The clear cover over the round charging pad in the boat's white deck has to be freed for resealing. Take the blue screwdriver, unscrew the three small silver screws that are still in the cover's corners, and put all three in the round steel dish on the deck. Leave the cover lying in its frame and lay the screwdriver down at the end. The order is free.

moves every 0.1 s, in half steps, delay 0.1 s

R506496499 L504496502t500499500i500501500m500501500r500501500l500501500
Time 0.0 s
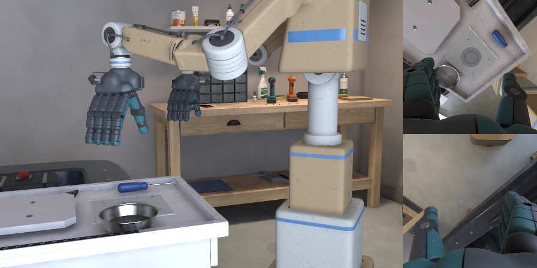C509 R489560750501600500452500412156t500404681i543593684m514593684r486593684l457593684e565493717 L447549561500600500547500588156t500597680i543407683m514407683r486407683l457407683e519497521

L503500506500498500500t500494500i500506500m500506500r500506500l500506500
L501506512500494500500t500488500i500512500m500512500r500512500l500512500
L500512518500488500500t500488500i500512500m500512500r500512500l500512500
L498518524500484500500t500489500i500511500m500511500r500511500l500511500
L498522528500484500500t500490499i500511500m500511500r500511500l500511500
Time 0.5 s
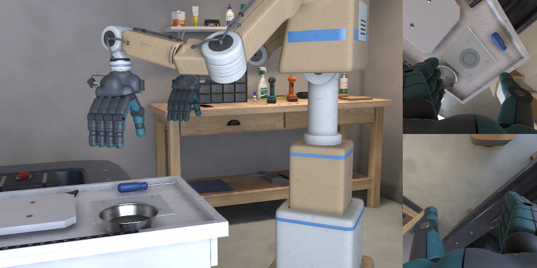C509 R489560750501600500452500412156t500404681i543593684m514593684r486593684l457593684e565493717 L446553565500600500540500592139t500585681i543420684m514420684r486420684l457420684e518501526

L498522528500484502500t500490500i500511500m500511500r500511500l500511500
L498520526498484502500t500490500i500511500m500511500r500511500l500511500
L498520526498484500500t500490500i500511500m500511500r500511500l500511500
L498520528500484500500t500490500i500511500m500511500r500511500l500511500
L498522528500484500500t500490500i500511500m500511500r500511500l500511500
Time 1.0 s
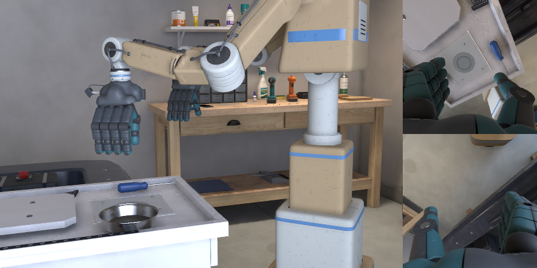C509 R489560750501600500452500412156t500404681i543593684m514593684r486593684l457593684e565493717 L445560572500600500525500597111t500572681i543435684m514435684r486435684l457435684e518506535

L498522526500484502500t500490500i500511500m500511500r500511500l500511500
L498520526500484502500t500490500i500511500m500511500r500511500l500511500
L498520528500484502500t500490500i500511500m500511500r500511500l500511500
L498520528500484500500t500490500i500512500m500512500r500512500l500512500
L498522526500484500500t500490500i500512500m500512500r500512500l500512500
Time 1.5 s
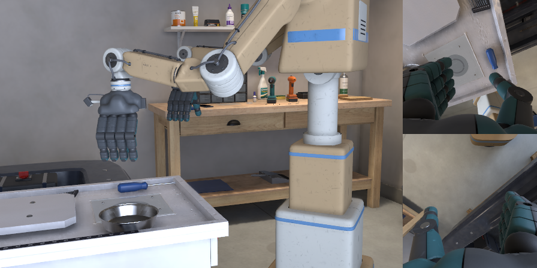C509 R489560750501600500452500412156t500404681i543593684m514593684r486593684l457593684e565493717 L443567580500600500509500600083t500560681i543451684m514451684r486451684l457451684e518510544

L498520528500484502500t500489500i500512500m500512500r500512500l500512500
L498520528500484502500t500489500i500511500m500511500r500511500l500511500
L498520528500484500500t500489500i500506500m500506500r500506500l500506500
L498522526500484500500t500488500i500504500m500504500r500504500l500504500
L496520526500484502500t500493500
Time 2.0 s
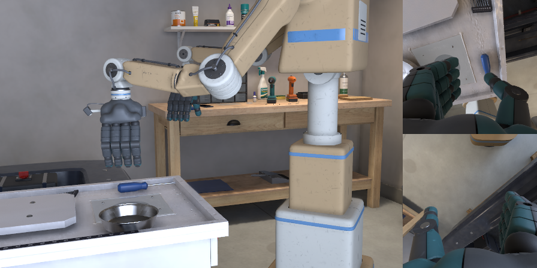C509 R489560750501600500452500412156t500404681i543593684m514593684r486593684l457593684e565493717 L441574587500600500493500600056t500546681i543464684m514464684r486464684l457464684e517512552

L498520528500482502500t500494498i500504499m500504499r500504499l500504499
L498520528500482502500t500497499i500501499m500501499r500501499l500501499
L498520528500484500500t500497499i500501499m500501499r500501499l500501499
L498520526498484500500t500490498i500503499m500503499r500503499l500503499
L498518524500486502500t500498500i500499500m500499500r500499500l500499500
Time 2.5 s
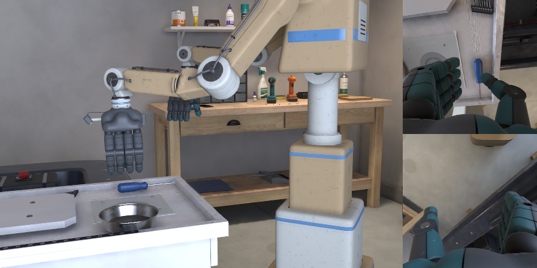C509 R489560750501600500452500412156t500404681i543593684m514593684r486593684l457593684e565493717 L440581595501600500477500597047t500540680i543467683m514467683r486467683l457467683e516513561

L500514520500490502500t500497499i500501500m500501500r500501500l500501500
L503506512500492500500t500500501i500498501m500498501r500498501l500498501
L505500506
L502496500500500502500
hold
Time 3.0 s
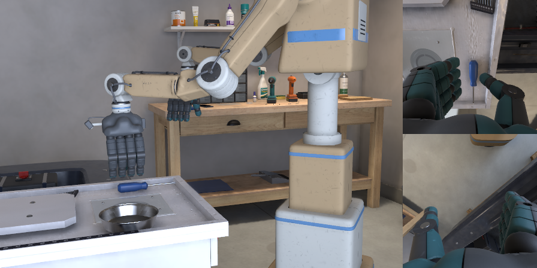C509 R489560750501600500452500412156t500404681i543593684m514593684r486593684l457593684e565493717 L439584598500600500471500596046t500538680i543466684m514466684r486466684l457466684e516513564

hold
hold
L504494502
L504492502
L506492499
hold
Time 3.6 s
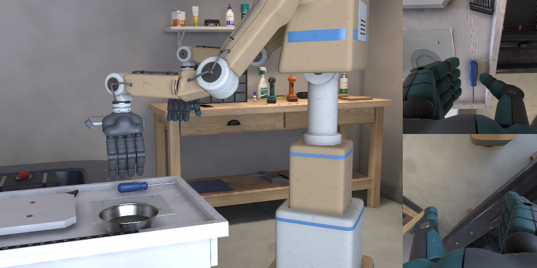C509 R489560750501600500452500412156t500404681i543593684m514593684r486593684l457593684e565493717 L439584598500600500471500596046t500537680i543466684m514466684r486466684l457466684e516513563

hold
hold
L501508506
L497524510
L497538512500498500500
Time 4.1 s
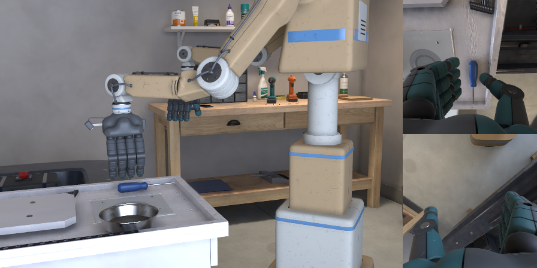C509 R489560750501600500452500412156t500404681i543593684m514593684r486593684l457593684e565493717 L439587598500600500471500596046t500537680i543466684m514466684r486466684l457466684e516513565

L499542510
L503540506
L504530504
L506514499
hold
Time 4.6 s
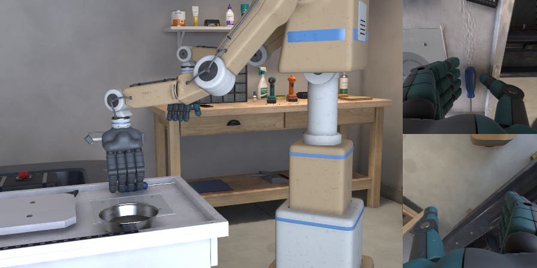C509 R489560750501600500452500412156t500404681i543593684m514593684r486593684l457593684e565493717 L438597600500600500470500595046t500537680i543466684m514466684r486466684l457466684e514512570

L504494500
hold
hold
L502498502
L502502502
L504504500
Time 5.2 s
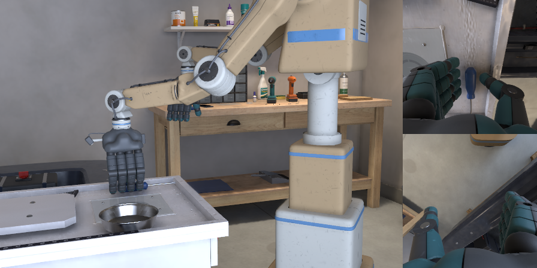C509 R489560750501600500452500412156t500404681i543593684m514593684r486593684l457593684e565493717 L438598600500600500470500595046t500537680i543466684m514466684r486466684l457466684e514512570

L506504499
L506504501
L504504502
L504494500
hold
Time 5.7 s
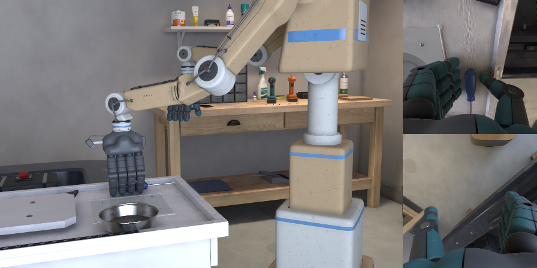C509 R489560750501600500452500412156t500404681i543593684m514593684r486593684l457593684e565493717 L438599600500600500470500595046t500537680i543466684m514466684r486466684l457466684e514512571

hold
hold
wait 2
Lt500499500i500502500m500502500r500502500l500502500
Lt500495500i500505500m500505500r500505500l500505500
Li500505500m500505500r500505500l500505500
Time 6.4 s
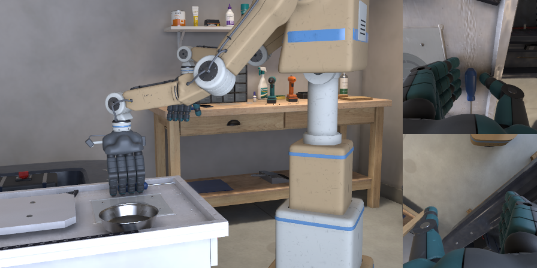C509 R489560750501600500452500412156t500404681i543593684m514593684r486593684l457593684e565493717 L438599600500600500470500595045t500537680i543466684m514466684r486466684l457466684e514512570

Lt500495500i500505500m500505500r500505500l500505500
Lt500495500i500505500m500505500r500505500l500505500
Lt500495500i500505500m500505500r500505500l500505500
Lt500495500i500505500m500505500r500505500l500505500
Lt500495500i500505500m500505500r500505500l500505500
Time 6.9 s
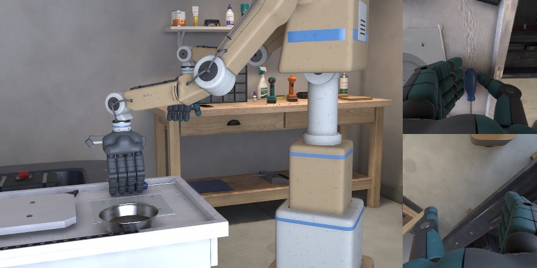C509 R489560750501600500452500412156t500404681i543593684m514593684r486593684l457593684e565493717 L438599600500600500470500595031t500531680i543474684m514474684r486474684l457474684e514512570

Lt500495500i500505500m500505500r500505500l500505500
Lt500501500i500505500m500501500r500505500l500505500
Lt500501500i500506500m500499500r500500499l500506500
Li500506500r500499500l500506500
Li500506500l500506500
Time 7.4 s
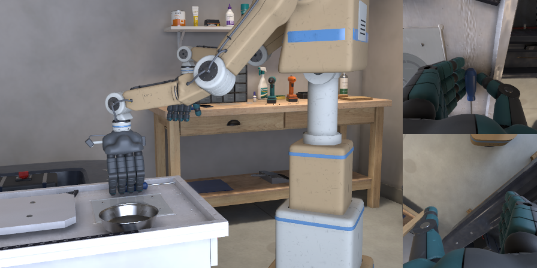C509 R489560750501600500452500412156t500404681i543593684m514593684r486593684l457593684e565493717 L438599600500600500470500595026t500530681i543478684m514478684r486478684l457478684e514512570

hold
Li500506499l500506499
hold
Li500506499l500506499
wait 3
Lt500497499i500502499m500502499r500502499l500502499
Lt500490496i500505498m500505498r500505498l500505498
Lt500482494i500508497m500508497r500508497l500508497
Lt500479493i500509497m500509497r500509497l500509497
hold
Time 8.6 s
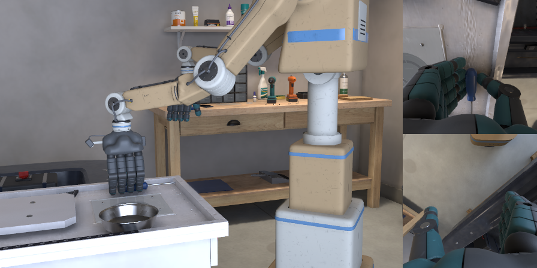C509 R489560750501600500452500412156t500404681i543593684m514593684r486593684l457593684e565493717 L438599600500600500470500595023t500529680i543480683m514480683r486480683l457480683e514512570

hold
Lm500509497r500509497
Lt500482494
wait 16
L500464500498502502500
L498432498499504506500
L496414496497512514500
L496410496494522523500
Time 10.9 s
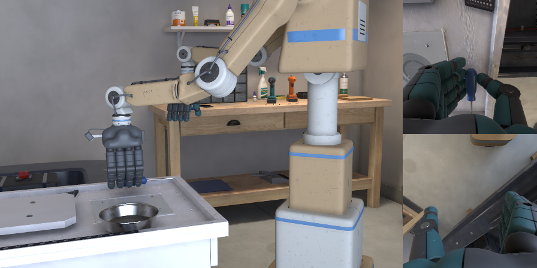C509 R489560750501600500452500412156t500404681i543593684m514593684r486593684l457593684e565493717 L437590600496600499473500596023t500529680i543480683m514480683r486480683l457480683e518515566

L496416496491534533500
R506496499 L500428496492542543500
L501436494496546549500
L499440492501548552500
L497442490507548554500l500510497
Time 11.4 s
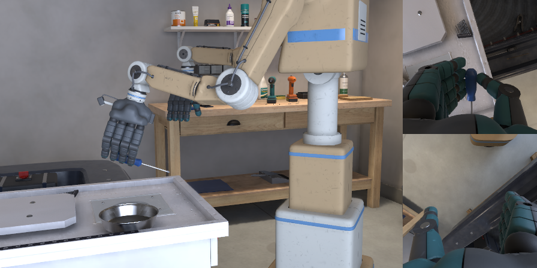C509 R489560750501600500452500412156t500404681i543593684m514593684r486593684l457593684e565493717 L436570599459591502509502600023t500529680i543480683m514480683r486480683l457480683e536524553

L495444488511548551500
L493452487516550549500
L493460489520550546500
L495470488521542536500
L495478490518534526500
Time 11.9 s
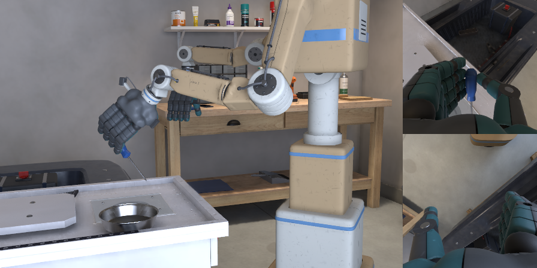C509 R489560750501600500452500412156t500404681i543593684m514593684r486593684l457593684e565493717 L434557597433563539552503585023t500529680i543480683m514480683r486480683l457480683e550519527

L493482493518530522500
L495484492518526521500
L495486490516522517500
L495490492515520515500
L495490494515520513500
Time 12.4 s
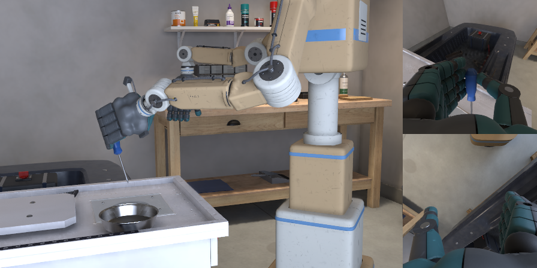C509 R489560750501600500452500412156t500404681i543593684m514593684r486593684l457593684e565493717 L432554596437543565572502569023t500529680i543480683m514480683r486480683l457480683e549514518

L496490496513520513500
L496492496515522513500
L496502498523522514500
L494508499527522516500
L494512499527520516500
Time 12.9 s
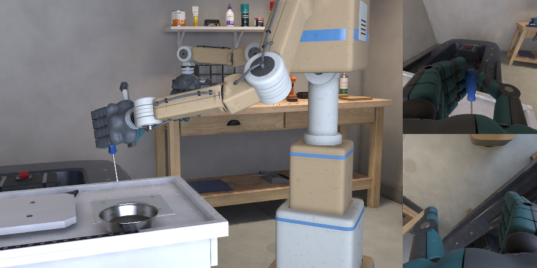C509 R489560750501600500452500412156t500404681i543593684m514593684r486593684l457593684e565493717 L430554594448522582584500553023t500529680i543480683m514480683r486480683l457480683e541514523

L496518500525514514500
L500530502521508510500
L502522502515504507500
L504506502506502503500
hold
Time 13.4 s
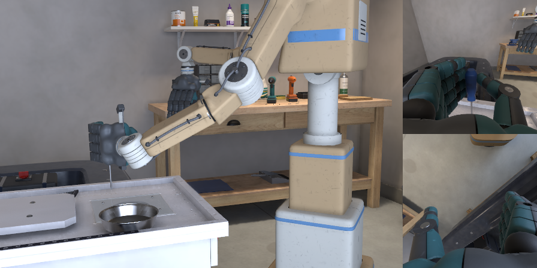C509 R489560750501600500452500412156t500404681i543593684m514593684r486593684l457593684e565493717 L428560594455500589589500545023t500529680i543480683m514480683r486480683l457480683e528515537

hold
hold
hold
Lt500484496i500508498m500507498r500507498
L504498502t500488497i500506498m500506498r500506498l500508497
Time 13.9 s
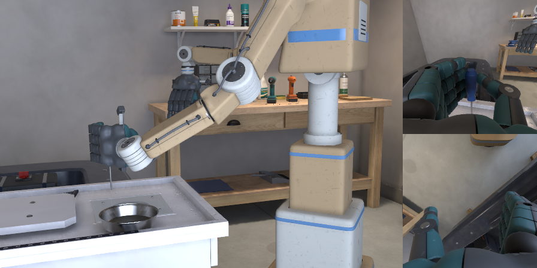C509 R489560750501600500452500412156t500404681i543593684m514593684r486593684l457593684e565493717 L429560594456500590590500544023t500529680i543480683m514480683r486480683l457480683e528515537

L504502502t500491498i500505499m500505499r500505499l500507498
L504504502t500492498i500504499m500504499r500504499l500504499
L504502502t500493498
L504502502t500494499i500503499l500503499
L504500502t500495499m500503499r500504499
